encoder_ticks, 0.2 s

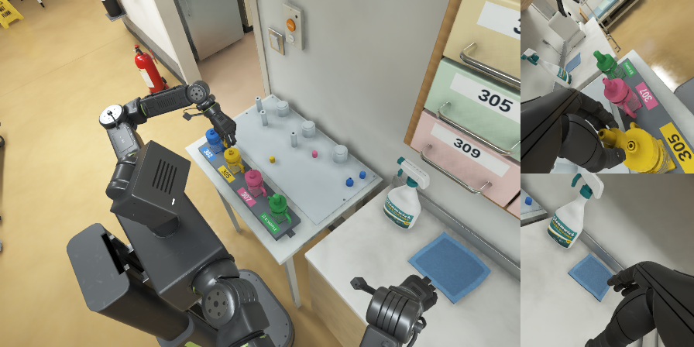R joints -63 76 91 125 87 -81 21, 376 -425 241, 0 0 -100, 100 0 0, 81, tips 13 -10 103, 18 89 104, 3 90 105, -11 90 102, -24 88 86. L joints 119 91 -111 121 122 -73 -53, 364 301 167, 0 0 -100, -16 99 0, 20, tips 13 -20 105, 21 -53 106, 5 -52 106, -8 -35 47, -18 -35 43. Torso joints 693. Base. Camera 101 -452 1009, 26 54 -80, 79 -60 -15
1333,2912,3080,3471,3037,1121,2289,81,13,-10,103,18,89,104,3,90,105,-11,90,102,-24,88,86,3398,3084,783,3422,3440,1214,1443,20,13,-20,105,21,-53,106,5,-52,106,-8,-35,47,-18,-35,43,693,0,0,2048

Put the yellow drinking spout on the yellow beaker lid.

1333,2912,3080,3471,3037,1121,2289,81,13,-10,103,18,89,104,3,90,105,-11,90,102,-24,88,86,3368,3083,762,3428,3420,1255,1425,5,13,-34,102,19,-45,104,5,-46,103,-8,-35,47,-18,-35,43,693,0,0,2048
